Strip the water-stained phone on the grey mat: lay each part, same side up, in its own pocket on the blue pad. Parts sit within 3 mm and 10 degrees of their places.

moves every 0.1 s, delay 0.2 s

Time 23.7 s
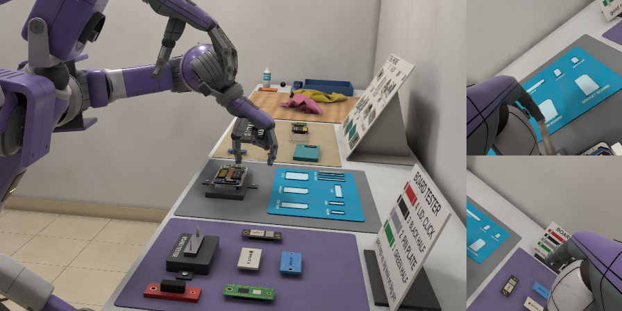C514 R484526481500600500600500494096t515488623i521606624m504606625r487607622e407499432 L520579551501600500401501514035t515487624i514420625m506455563r490457557e470544626

L547504521e503504496
L547507521e504505494
L548508521
L546508520
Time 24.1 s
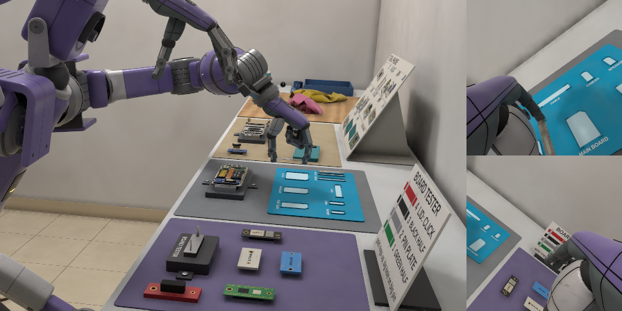C514 R484526481500600500600500494096t515488623i521606624m504606625r487607622e407499432 L540581561501600500401501514034t513487624i515420625m506455562r490457556e470545624

L543510519
L535511515t505465491
L526512511
L516510506
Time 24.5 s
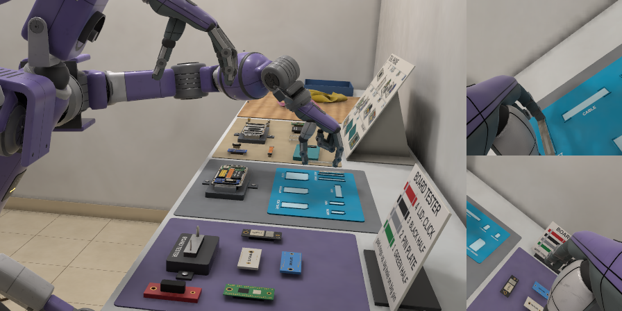C514 R484526481500600500600500494096t515488623i521606624m504606625r487607622e407499432 L557585569501600500401501514034t513487624i515420625m506455562r490457556e474548618

L508508503
L504506501
L501504500
hold
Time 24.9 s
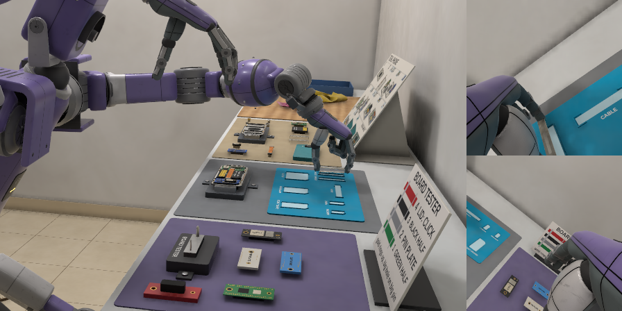C514 R484526481500600500600500494096t515488623i521606624m504606625r487607622e407499432 L562588571501600500401501514034t514487624i515420625m506455562r490457556e475550616

hold
hold
L500501500
L500503499500499500500
L500504499
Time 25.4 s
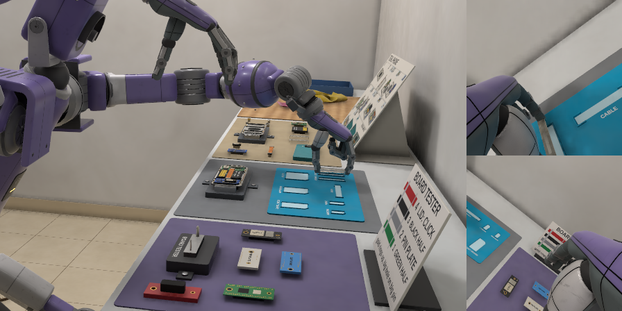C514 R484526481500600500600500494096t515488623i521606624m504606625r487607622e407499432 L562589571502600500401502514034t514487624i515420625m506455562r490457556e475550616

L500504499
L500504500
L500504500
L500504500
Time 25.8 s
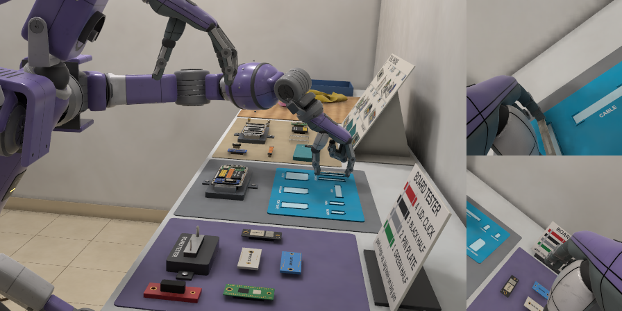C514 R484526481500600500600500494096t515488623i521606624m504606625r487607622e407499432 L562591570502600500401502513034t514487624i515420625m506455562r490457556e475551616

hold
hold
hold
Lt502482497i502518497
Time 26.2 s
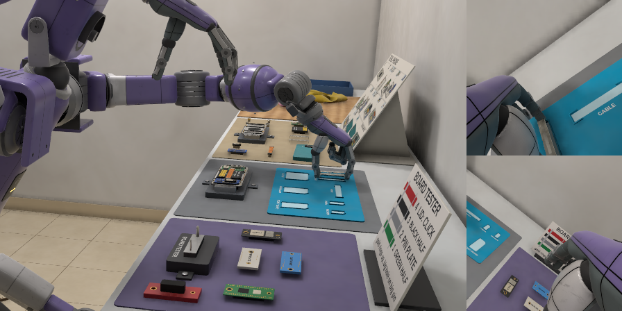C514 R484526481500600500600500494096t515488623i521606624m504606625r487607622e407499432 L562592570502600500401502513035t514488624i515420625m506455562r490457556e475551616

Lt500499500i500501500
Lt500501500i500499500
Lt500501500i500498500
Lt500501500i500498500
Lt500502500i500498500
Lt500505500i500495500m500501504r500502504
Lt501503500i500497500m500501506r500501505
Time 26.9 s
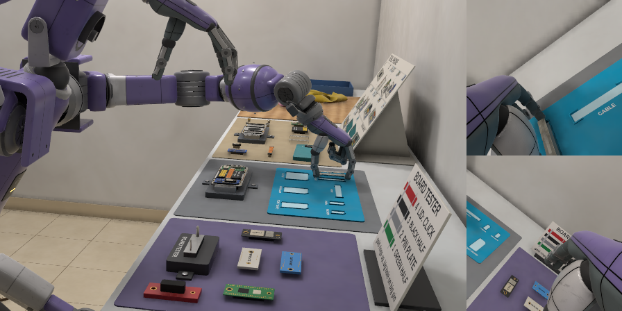C514 R484526481500600500600500494096t515488623i521606624m504606625r487607622e407499432 L562592570502600500401502513039t514490624i515416625m506455562r490457556e475551616

Lt501501500i500499500m500499507r500501505
Lt501499500i500502500m500500506r500501506
L500499500m500500506
L500496500t500499500r500501504
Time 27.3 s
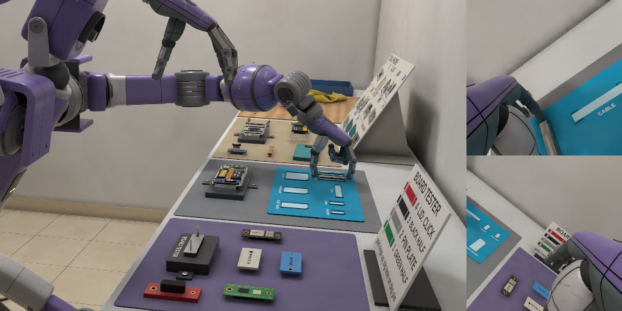C514 R484526481500600500600500494096t515488623i521606624m504606625r487607622e407499432 L562592570502600500401502513043t515493624i515414625m506455570r490459562e475551616

L499492500
L498489500
L493485499e496490506
L485481498
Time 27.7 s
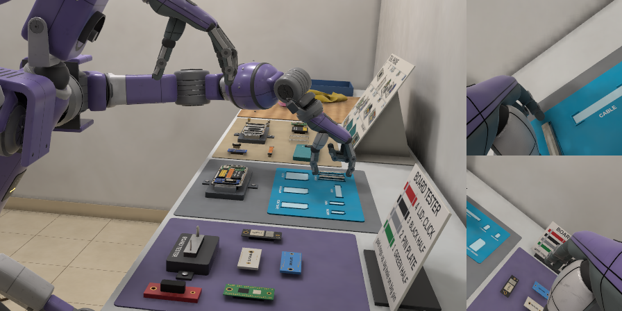C514 R484526481500600500600500494096t515488623i521606624m504606625r487607622e407499432 L562589570502600500401502513042t515492624i515415625m506456574r490460566e475550616

L477481498
L474484497
L475489497
L480492497
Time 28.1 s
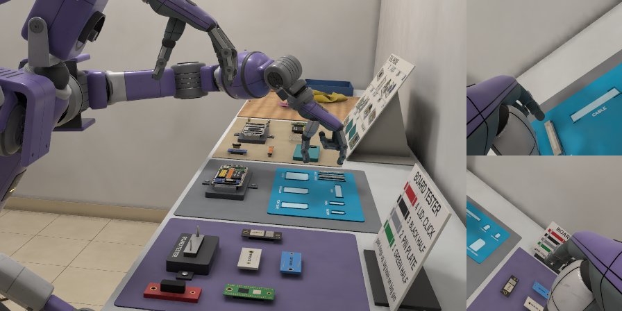C514 R484526481500600500600500494096t515488623i521606624m504606625r487607622e407499432 L553581569502600500401502513041t515492624i515415625m506456574r490460566e472546622

L487495498
hold
L499500500
hold
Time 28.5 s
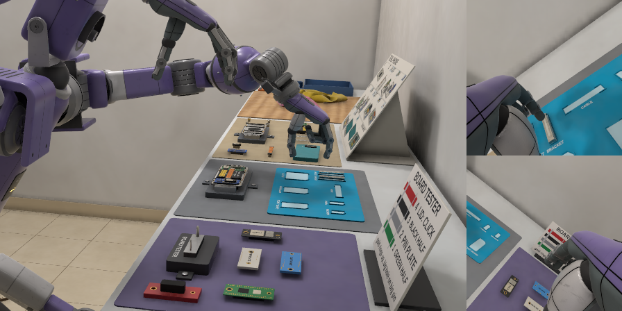C514 R484526481500600500600500494096t515488623i521606624m504606625r487607622e407499432 L547579568502600500401502513041t515492624i515415625m506456574r490460566e470546625

hold
Li500499500
Lt500504501i500494501
Lt500512500i500486500
Lt500517499i500482498
Lt500516498i500486498
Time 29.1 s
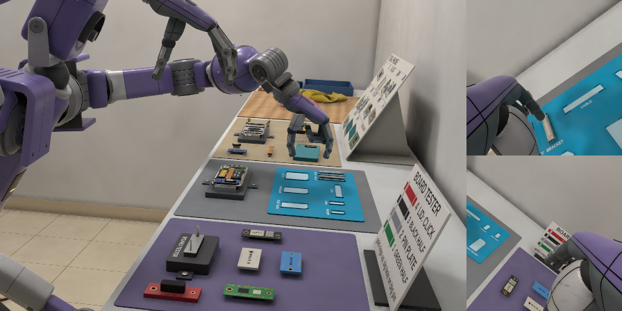C514 R484526481500600500600500494096t515488623i521606624m504606625r487607622e407499432 L547579569502600500401502513045t515494625i515411626m506456574r490460566e470546625

hold
hold
hold
hold
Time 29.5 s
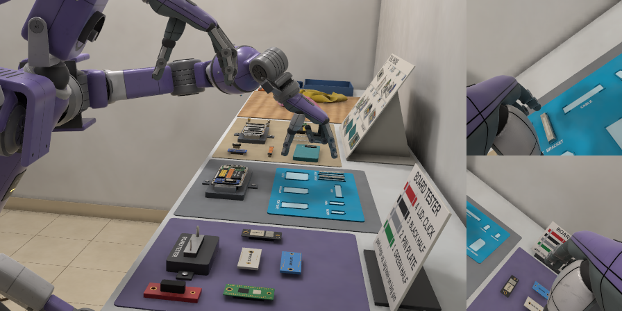C514 R484526481500600500600500494096t515488623i521606624m504606625r487607622e407499432 L547579569502600500401502513072t515512623i515395624m506456574r490460566e470546625

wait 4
L497500500t500490502i500511502
L495501499t500484501i500516500
L493501499t500485499i500516497
L491501499t500489495i500512491
L489501499t500491489i501511484
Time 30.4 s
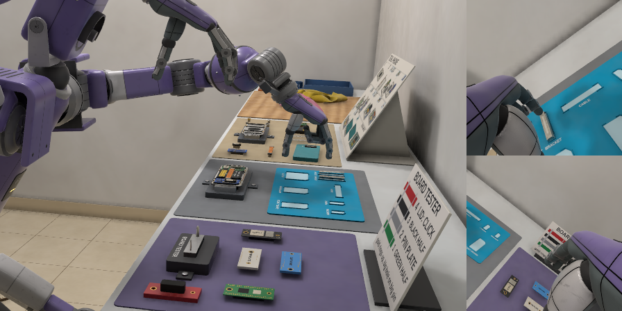C514 R484526481500600500600500494096t515488623i521606624m504606625r487607622e407499432 L545579568502600500401502513050t515498624i515410624m506456574r490460566e470546626

L486502498t500489484i501511486e495497507
L483502498t501490486i502510491
L481502498499500499500t501488492i501510498
L478504497t501490497i501511500
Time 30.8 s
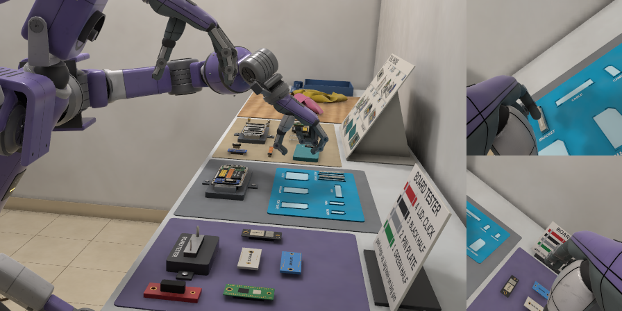C514 R484526481500600500600500494096t515488623i521606624m504606625r487607622e407498431 L540580567502600500401502513030t516485609i516424608m506456574r490460566e467545629

L476503497500500500500t501488499i500505500
L475503496t501493500i501502500
L474504497t500500499i501504498
L474504497t499507500i500503500
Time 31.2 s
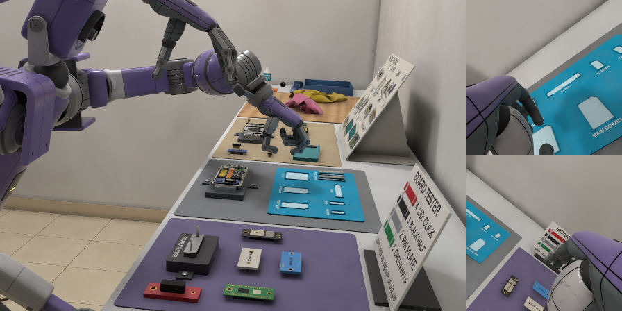C514 R484526481500600500600500494096t515488623i521606624m504606625r487607622e407498431 L530581566503600500401503513013t517473606i517433608m506456574r490460566e464546633

L473504497t500501500i500502500
L474505496t501498501e493498509
L474506496500500500500t501496500
L475504497t501496500
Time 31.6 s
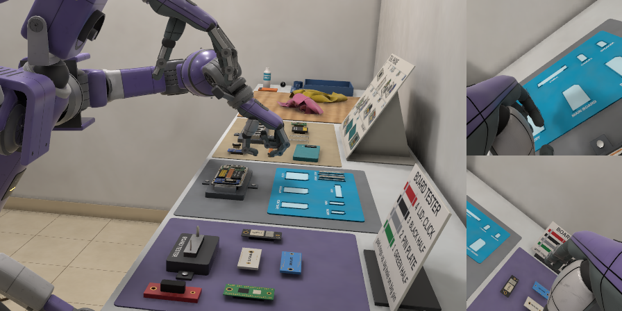C514 R484526481500600500600500494096t515488623i521606624m504606625r487607622e407499431 L518583565503600499401503513014t517475607i518435608m506456574r490460566e461547637

L476504497500501500500t500495498i501506498m500500499r500500499
L479505497t500499500i499500500m500500501r500500501
L482506497t500497499i500503499m500501500r500500499
L485506498t500501501i500497501m500500501r500500501
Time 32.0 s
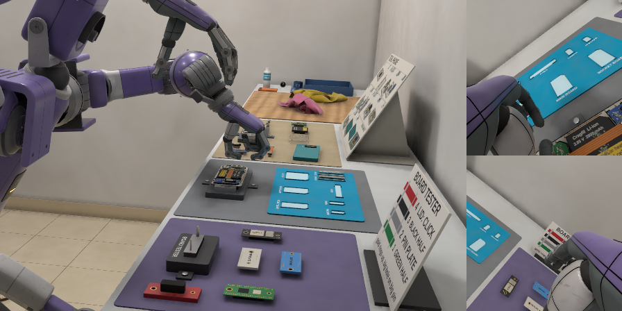C514 R484526481500600500600500494096t515488623i521606624m504606625r487607622e407499432 L508585563504600499401504513008t518470606i518438607m506456573r490460565e459547639

L488506499i500498501
L492506499
L497507499
L499506500
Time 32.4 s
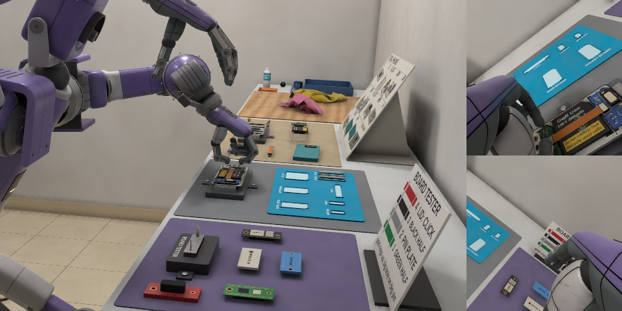C514 R484526481500600500600500494096t515488623i521606624m504606625r487607622e407499432 L503588563504600499401504513010t518470606i518436608m506456574r490460566e459549640

L500505500
L500504500
L500504500
L500503500
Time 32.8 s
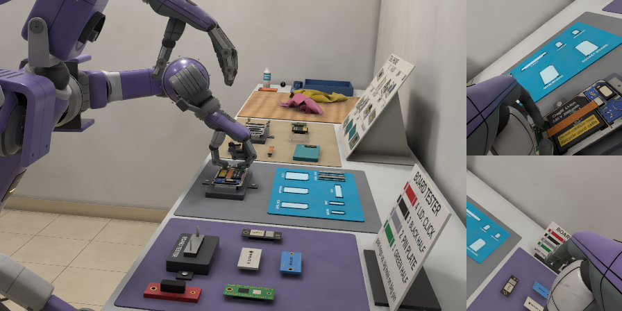C514 R484526481500600500600500494096t515488623i521606624m504606625r487607622e407499432 L503590563503600499401503513010t518471606i518435608m506456574r490460566e459550640

L500502500
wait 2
Lt500495500i500505500
hold
Li501505499
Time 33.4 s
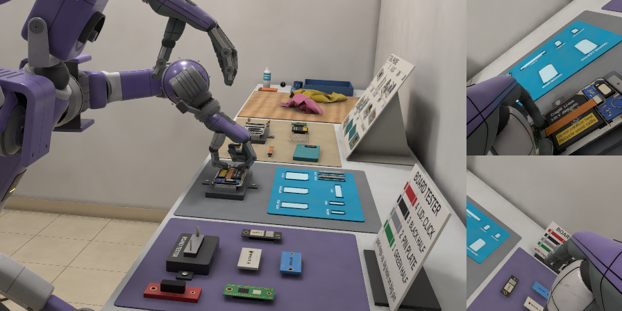C514 R484526481500600500600500494096t515488623i521606624m504606625r487607622e407499432 L503590563503600499401503513009t518470606i518436608m506456574r490460566e459550640

Li501505500
Li501505500
Lt500499501i499500500
Lt500501500i500502499
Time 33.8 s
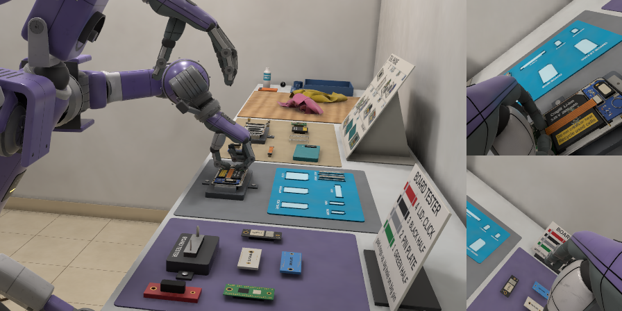C514 R484526481500600500600500494096t515488623i521606624m504606625r487607622e407499432 L503590563503600499401504513002t518466606i519442609m506456574r490460566e459550640

Lt501498498i501505497m500500498r500500498
Lt501495497i502509495m500500497r500500497
Lt501493496i502510494m500500497
Lt501492497i502510495m500500497r500500497
Lm500500497r500500497
Lm500500497
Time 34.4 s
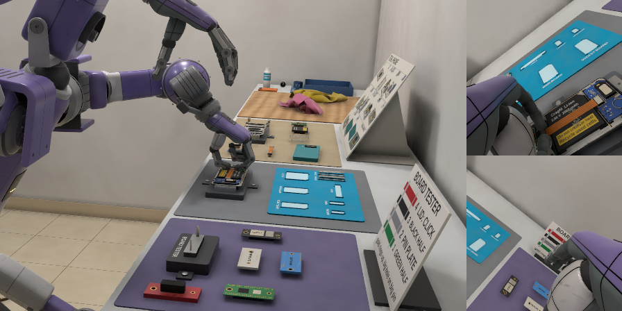C514 R484526481500600500600500494096t515488623i521606624m504606625r487607622e408499432 L503591563503600499401503513001t518465605i519442608m506456571r490459563e459550640

Lt500492496m500500497r500500497
Lm500500497
hold
L499499499m500500497r500499497
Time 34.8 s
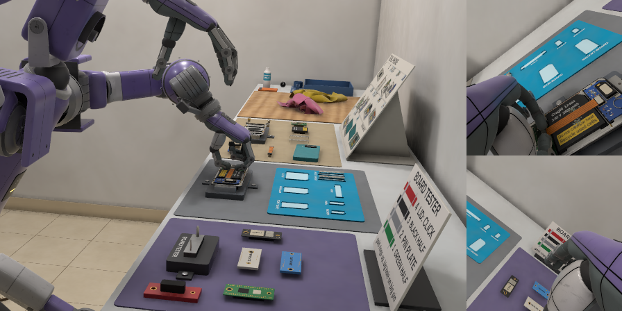C514 R484526481500600500600500494096t515488623i521606624m504606625r487607622e407499432 L503591563503600499401503513001t519465606i520442608m506456568r490459560e458550640

L499498499
L499497499
Lm500499498r500499499
L499496499
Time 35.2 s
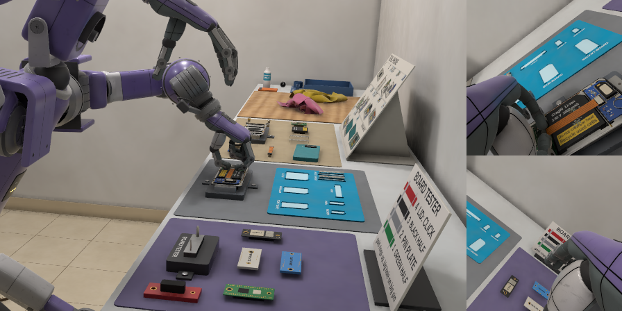C514 R484526481500600500600500494096t515488623i521606624m504606625r487607622e408499432 L503590563503600500401503513001t518465606i520442609m506456564r490458557e459550640

hold
L499496499
L500496500
L500494500
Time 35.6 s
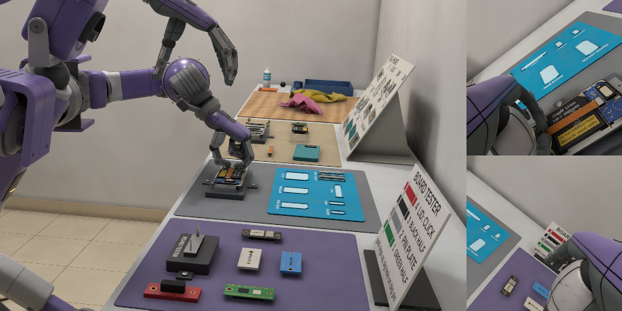C514 R484526481500600500600500494096t515488623i521606624m504606625r487607622e407499432 L503589563503600499401503513001t518464606i520442609m506455563r490458556e459549640

L502491499e501492498
L506487499
L516487499
L529490499
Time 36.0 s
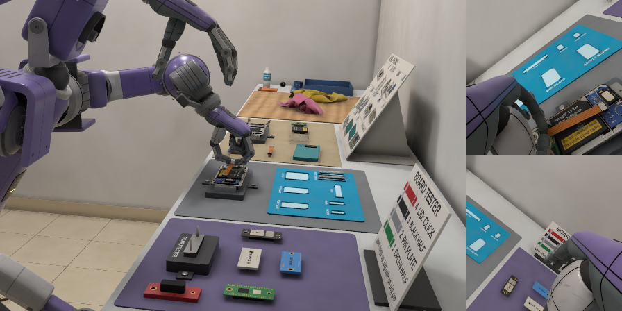C514 R484526481500600500600500494096t515488623i521606624m504606625r487607622e408499432 L504585562503600499401503514001t517465606i520443608m506455563r490458556e459547639

L542494498
L549498497e514500484
L553501497e516500480
L554502497e516502479
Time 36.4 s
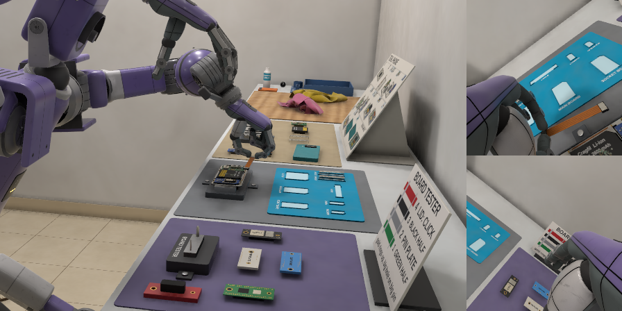C514 R484526481500600500600500494096t515488623i521606624m504606625r487607622e407499432 L520583562503600499401503513001t517465606i520443608m506455563r490458556e464546634

L555505497t502492496r500499499e518503474
L555506497e516503474
L553508497e517503470
L549510497
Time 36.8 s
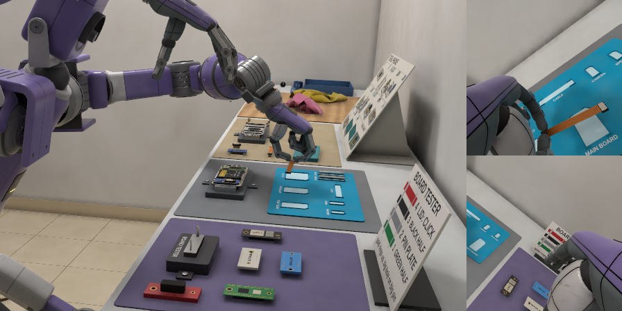C514 R484526481500600500600500494096t515488623i521606624m504606625r487607622e407499432 L543584560502600499401502514001t518465606i520443608m506455563r490457556e471547623

L541510498
L532511498
L521510499
L511509499
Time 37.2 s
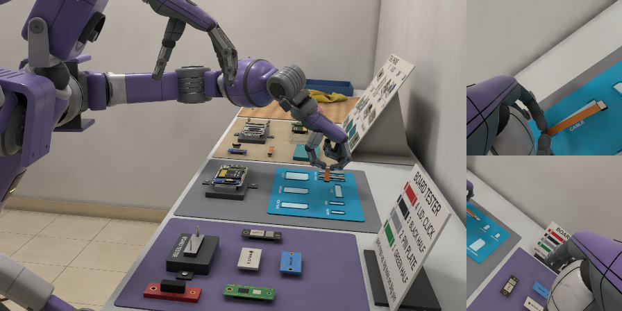C514 R484526481500600500600500494096t515488623i521606624m504606625r487607622e407499432 L560588559502600499401502514001t518465606i520443608m506455563r490457555e477549611

L504507500
hold
hold
L500500500
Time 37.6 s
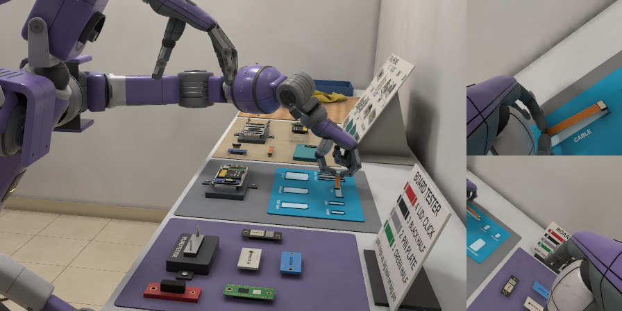C514 R484526481500600500600500494096t515488623i521606624m504606625r487607622e407499432 L563591559503600499401503513001t518465606i520443608m506455563r490457555e478551609

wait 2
L501502500500498500500t503492496
L501504500500496500500
L501506500500496500500
L501507501500497500500
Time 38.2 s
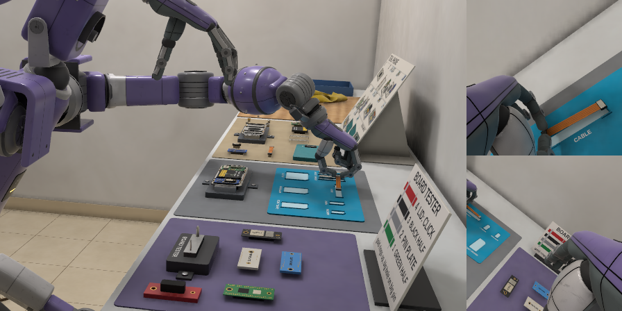C514 R484526481500600500600500494096t515488623i521606624m504606625r487607622e407499432 L564592559503600499401503511001t519465606i520443608m506455563r490457555e478551608

L500508501
L500508500
L500507500
L500505500
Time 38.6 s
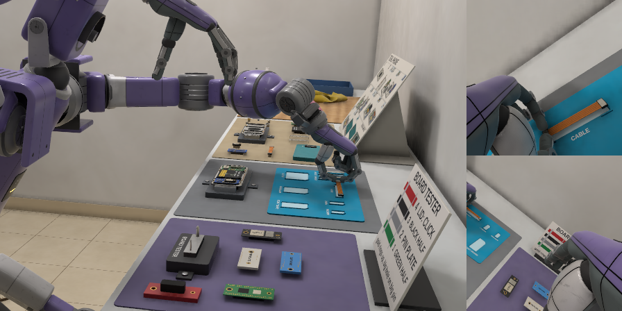C514 R484526481500600500600500494096t515488623i521606624m504606625r487607622e407499432 L564595559503600500400503508001t520465606i520443608m506455563r490457555e478553608

hold
hold
hold
L500499500
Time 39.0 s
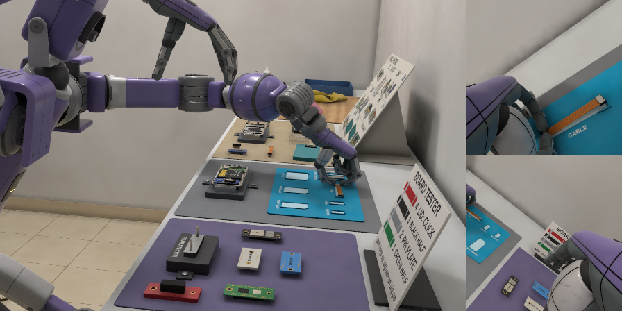C514 R484526481500600500600500494096t515488623i521606624m504606625r487607622e407499432 L564596559503600500400503508001t520465606i520443608m506455563r490457555e478553608

L500498500
L501498500500503500500
L501499499500506499500
L500501500
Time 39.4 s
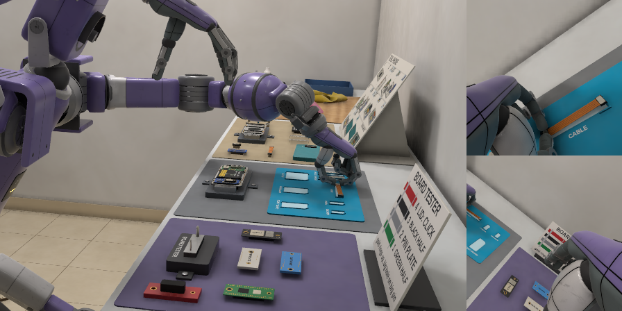C514 R484526481500600500600500494096t515488623i521606624m504606625r487607622e407499432 L564596559503600500401503510001t520465606i520443608m506455563r490457555e478553608

L500502500
L500502500
hold
hold
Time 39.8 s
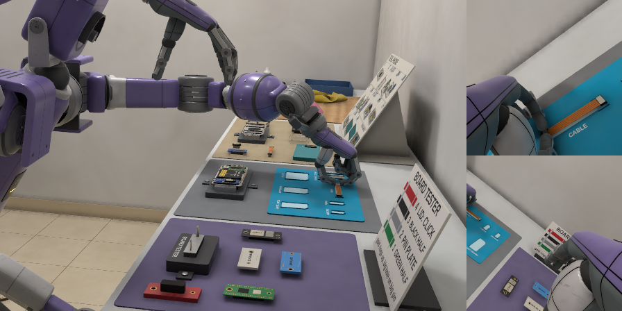C514 R484526481500600500600500494096t515488623i521606624m504606625r487607622e407499432 L564596559504600499401504513001t520465606i520443608m506455563r490457555e478554609

Lt500493496i500507496
Lt500498499i500502499
Lt500501500i500499500
Lt500502500
Lt500503500i500497500
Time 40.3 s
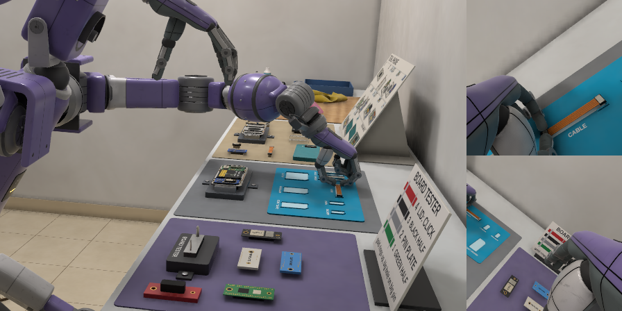C514 R484526481500600500600500494096t515488623i521606624m504606625r487607622e407499432 L564596559504600499401504513001t520466606i520443608m506455563r490457555e478554609

Lt500505500i500494500m500500502r500501502
Lt499507502i499491500m500501504r500502504
Lt498511501i498488500m500500506r500503506
Lt497508500i497491500m500500506r500502506
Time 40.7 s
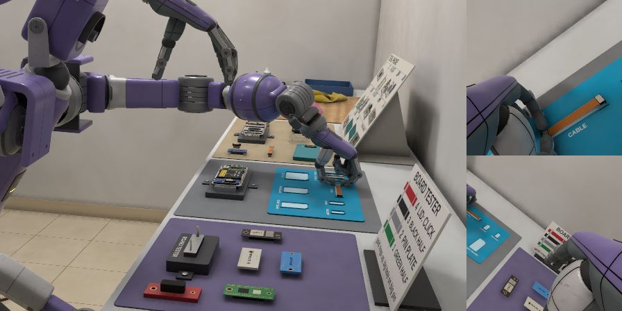C514 R484526481500600500600500494096t515488623i521606624m504606625r487607622e407499432 L564596559504600499401504513007t520469606i520439608m506455564r490457556e478554609

Lm500500506r500501506
Lm500501505
Lr500500503
hold
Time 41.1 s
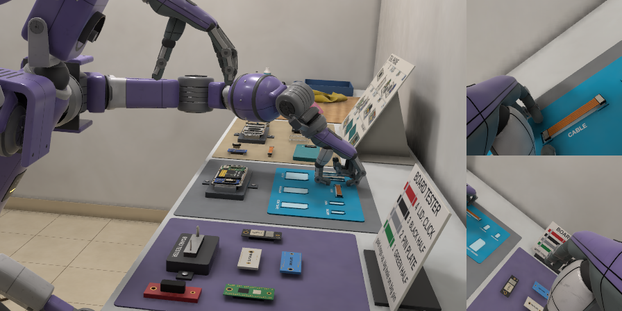C514 R484526481500600500600500494096t515488623i521606624m504606625r487607622e407499432 L564596559504600499401504513021t517478606i517429608m506456571r490460564e478554609

L500497500m500500501
L500493500
L498487500e500490501
L494483500500500501500
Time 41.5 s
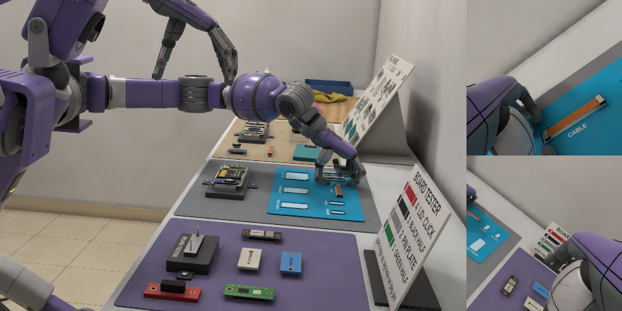C514 R484526481500600500600500494096t515488623i521606624m504606625r487607622e407499432 L564596559504600499401504513021t517478606i517428608m506457574r490460566e478553609

L483480502
L471480504
L459481507
L452485507500500501500e483492534
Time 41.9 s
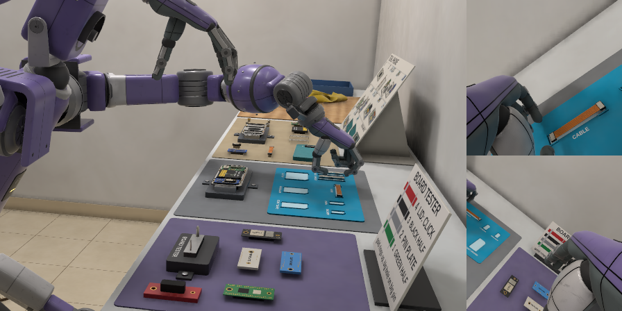C514 R484526481500600500600500494096t515488623i521606624m504606625r487607622e408499432 L559588560504600499401504513021t517478606i517428608m506456574r490460566e476549615

L448490508500500502500e481494534
L446494508e481495530
L447498508500500502500e480496528
L448499507
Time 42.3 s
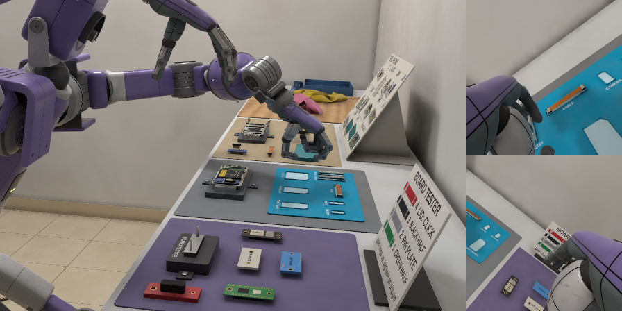C514 R484526481500600500600500494096t515488623i521606624m504606625r487607622e408499432 L538583563503600499401503513021t517478606i517428608m506456574r490460566e468547629

L448504507500500502500
L451506507501500502500
L459510506
L471512504500500502500
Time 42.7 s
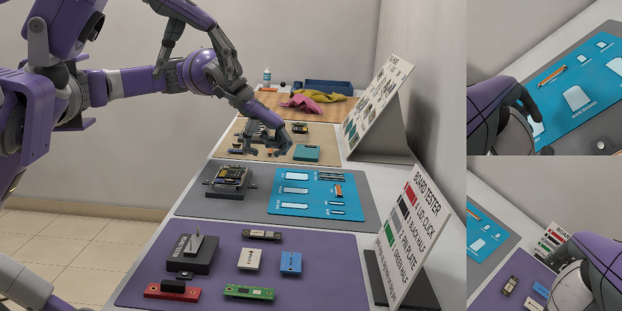C514 R484526481500600500600500494096t515488623i521606624m504606625r487607622e407499431 L516583566502600499401502513021t517478606i517428608m506456574r490460566e459547639

L484513502
L494513501
L499510500
L500506500
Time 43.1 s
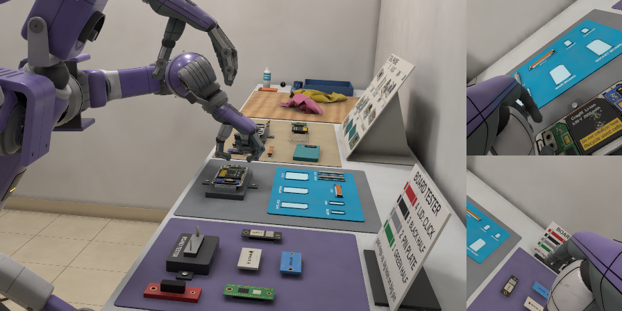C514 R484526481500600500600500494096t515488623i521606624m504606625r487607622e407499432 L506588567501600500401501513021t517478606i517428608m506456574r490460566e456549642

L500503500
hold
hold
hold
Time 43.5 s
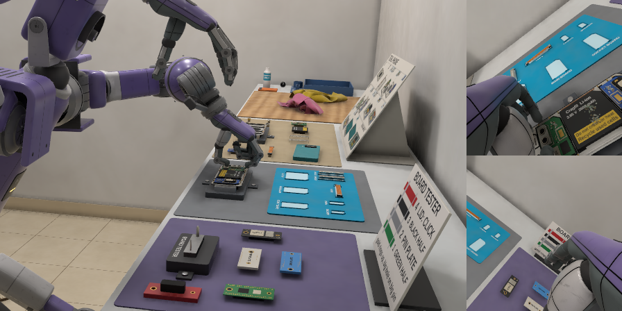C514 R484526481500600500600500494096t515488623i521606624m504606625r487607622e407499432 L506590567500600500401500513021t517478606i517428608m506456574r490460566e456550642

Lt500495500i500505500
hold
Li500505500
Li501505500
Lt501498500i501505500
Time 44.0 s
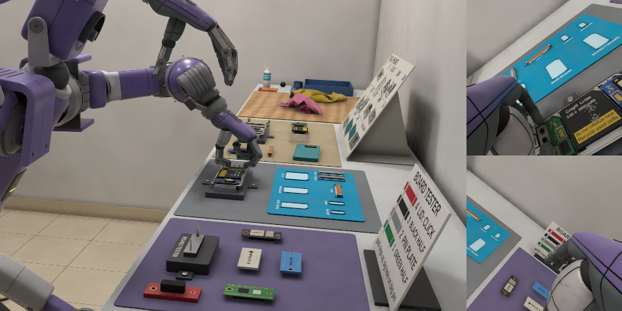C514 R484526481500600500600500494096t515488623i521606624m504606625r487607622e407499432 L506590567500600500401500513014t517474606i517433608m506456574r490460566e456550642

Lt500501500i500501500
Lt500500499i500503498m500500499
Lt500498498i501504497m500500497r500500497
Lt500496499i501506498
